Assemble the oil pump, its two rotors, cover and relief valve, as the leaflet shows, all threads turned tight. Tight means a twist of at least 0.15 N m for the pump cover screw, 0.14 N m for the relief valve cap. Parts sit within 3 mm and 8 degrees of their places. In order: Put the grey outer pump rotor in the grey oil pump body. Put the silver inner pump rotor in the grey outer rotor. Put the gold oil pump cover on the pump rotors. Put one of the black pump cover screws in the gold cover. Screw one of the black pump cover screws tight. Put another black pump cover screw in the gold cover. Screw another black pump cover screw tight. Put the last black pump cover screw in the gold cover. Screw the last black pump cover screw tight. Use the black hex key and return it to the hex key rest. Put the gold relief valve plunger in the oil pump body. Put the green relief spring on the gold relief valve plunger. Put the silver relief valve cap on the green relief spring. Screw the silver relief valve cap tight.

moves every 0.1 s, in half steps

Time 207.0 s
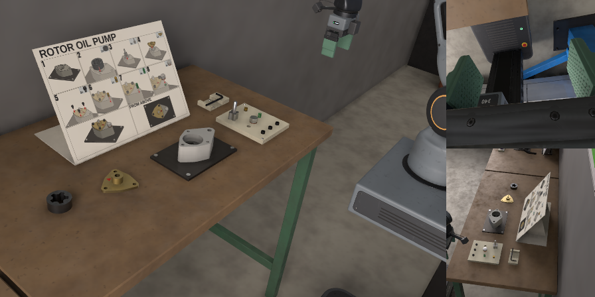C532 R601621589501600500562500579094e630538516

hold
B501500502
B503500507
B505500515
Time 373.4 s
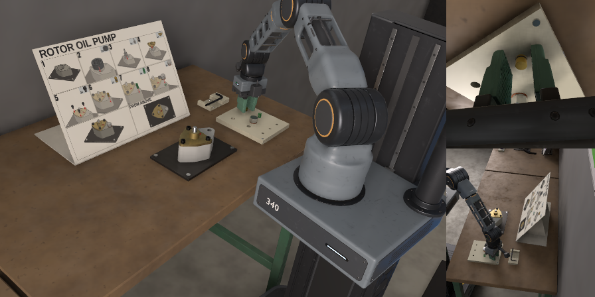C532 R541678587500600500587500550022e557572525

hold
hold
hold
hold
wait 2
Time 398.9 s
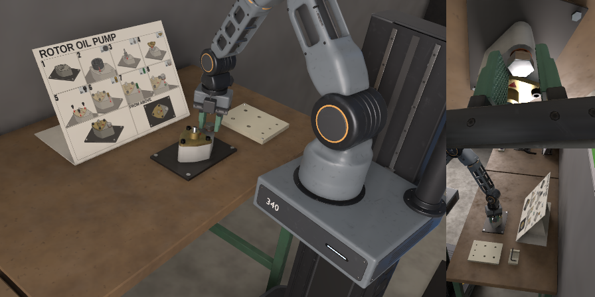C532 R512665533500600500598500478033e543545495

R500500500500386500500
R500500500500386500500
R500500500500386500500
R500500500501386502500
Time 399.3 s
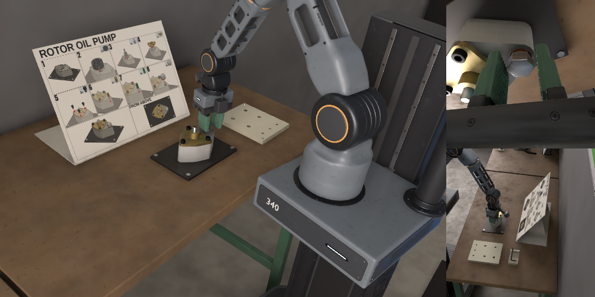C532 R512665533500600500575500566033e543546496

R500500500503386500500
R500498500502386499500
R500498500502386499500
R500500500500386500500
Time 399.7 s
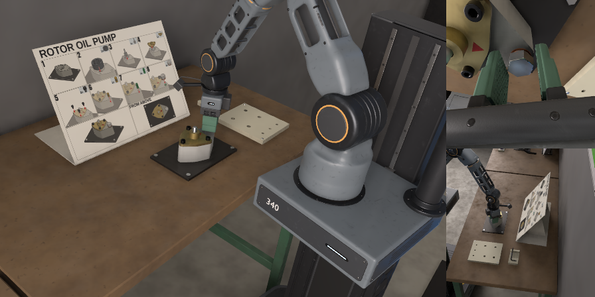C532 R512665533500600500501500600033e543545495

R500500500500394500500
R500500500500432500500
R500500500500474500500
hold
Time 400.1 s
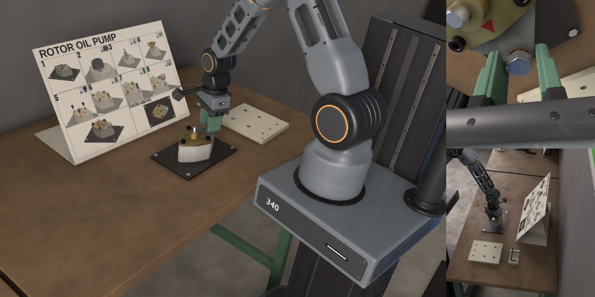C532 R512665533500600500452500588033e543545495

R500500500500500500467
hold
hold
hold
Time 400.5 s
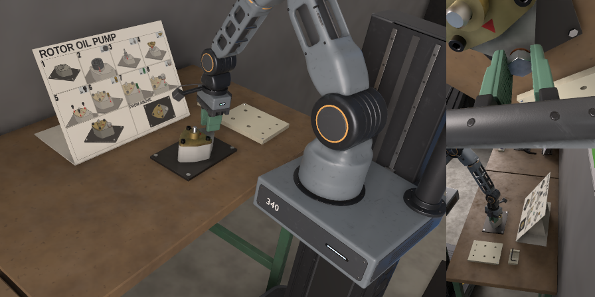C532 R512665533500600500452500588023e543545496

hold
hold
R500500500500508500500
R500500500500546500500
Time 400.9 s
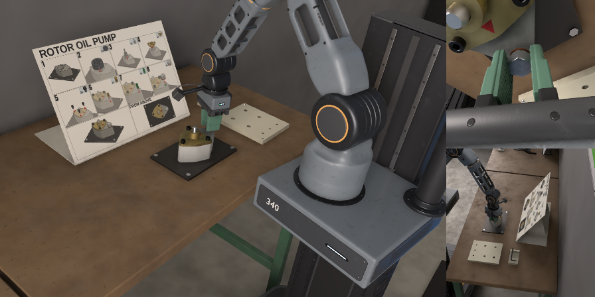C532 R512665533500600500454500589023e543545496

R500500500500588500500
R500500500500610500500
R500500500500614500500
R500500500500614500500
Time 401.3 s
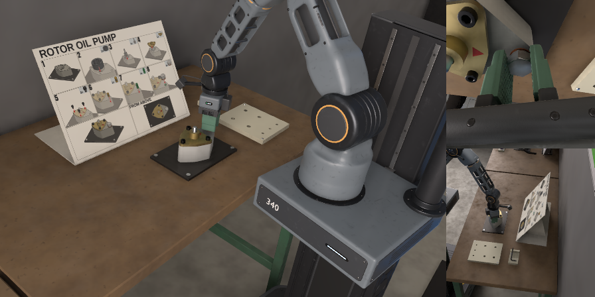C532 R512665533500600500534500594023e543545495

R500500500500614500500
R500500500498614501500
R500500500498614501500
R500500500500614500500
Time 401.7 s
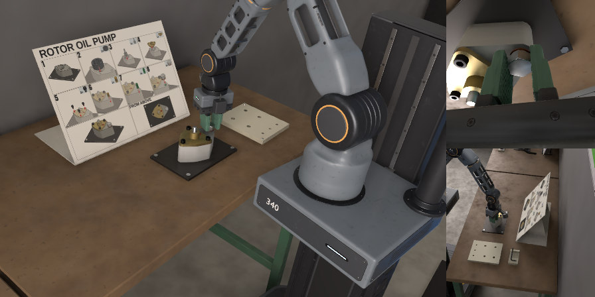C532 R512665533500600500593500537023e543545495

R500500500498614501500
R500500500498614501500
R500500500498614501500
R500500500498614501500
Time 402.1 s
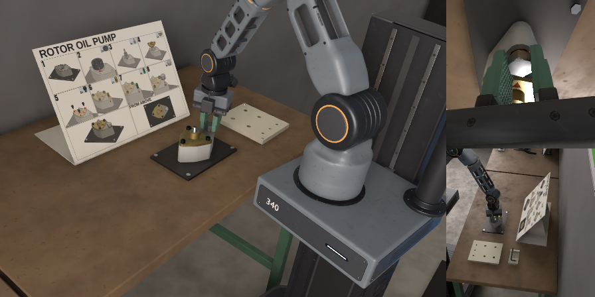C532 R512665533500600500590500456023e543545495

R500500500500614500500
R500500500500614500500
R500500500498614501500
R500500500498614501500
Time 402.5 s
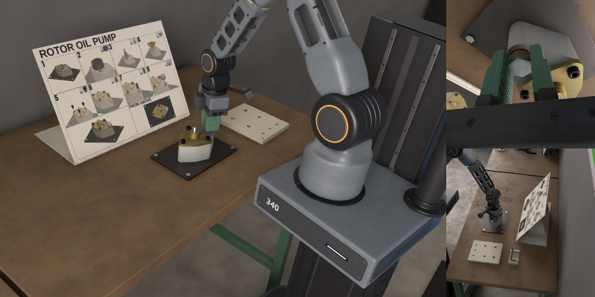C532 R512665533500600500537500407023e543546496

R500500500500614500500
R500500500500614500500
R500500500500606500500
R500500500500566500500
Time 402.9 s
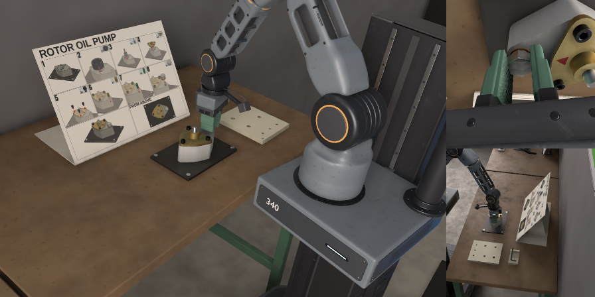C532 R512665533500600500452500412023e543546496

R500500500500526500500
hold
hold
R500500500500500500510
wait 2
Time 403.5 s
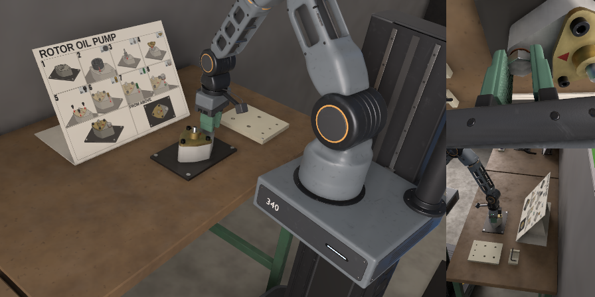C532 R512665533500600500448500415023e543546496

hold
hold
hold
R500500500500492500500
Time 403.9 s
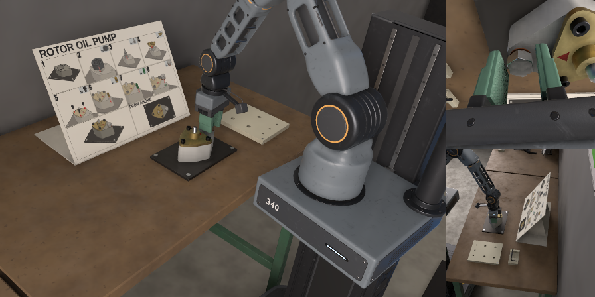C532 R512665533500600500448500415033e543546496

R500500500500454500500
R500500500501412502500
R500500500501390502500
R500500500500386500500
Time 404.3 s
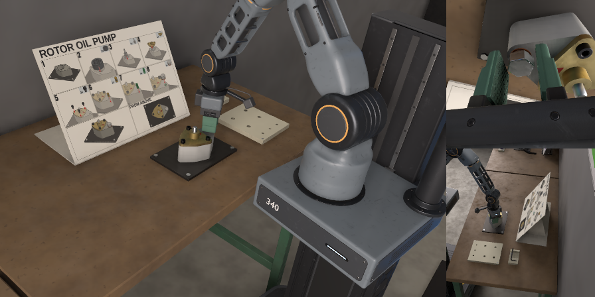C532 R512665533500600500499500400033e543546496

R500500500500386500500
R500500500502386499500
R500498500502386499500
R500498500500386500500
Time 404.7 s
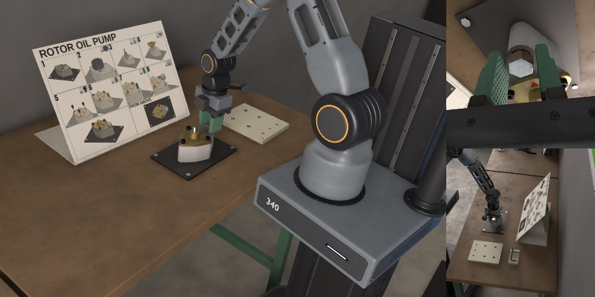C532 R512665533500600500574500432033e543546495

R500500500500386500500
R500500500500386500500
R500500500502386499500
R500500500502386499500
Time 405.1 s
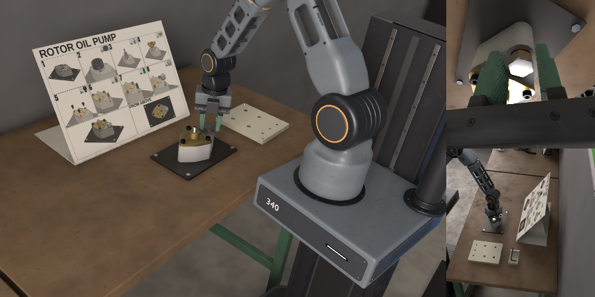C532 R512665533500600500600500510033e543545496

R500500500500386500500
R500500500500388500500
R500500500500386500500
R500500500502386499500
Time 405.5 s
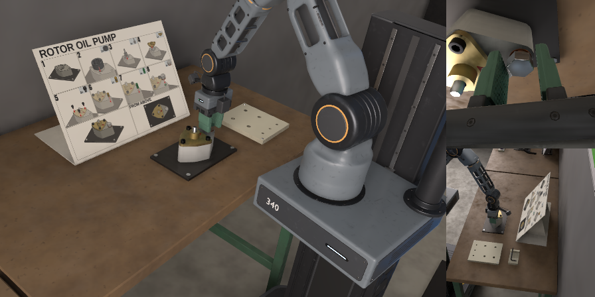C532 R512665533500600500568500574033e543546496

R500500500502386499500
R500500500500388500500
R500500500500386500500
R500500500500394500500
